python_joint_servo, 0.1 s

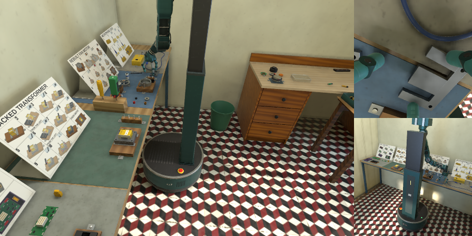R joints 75 13 65 41 -69 95, 242 -351 823, 0 -1 -100, -100 5 0, 92, tips 0 -50 153, 49 28 153, -49 28 153. Torso joints 835. Base. Camera -84 1228 1573, 4 -79 -61, -100 -9 4
arm.servo_j([1.312, 0.226, 1.129, 0.712, -1.205, 1.662])
arm.gripper.move(0.092)
arm.move_thumb(0.000, -0.050, 0.153)
arm.move_index(0.049, 0.028, 0.153)
arm.move_middle(-0.049, 0.028, 0.153)
torso.move(0.835)
base.move(0.000, 0.000, 0.000)

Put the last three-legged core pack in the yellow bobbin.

arm.servo_j([1.312, 0.228, 1.119, 0.716, -1.201, 1.657])
arm.gripper.move(0.077)
arm.move_index(0.032, 0.018, 0.152)
arm.move_middle(-0.032, 0.018, 0.152)
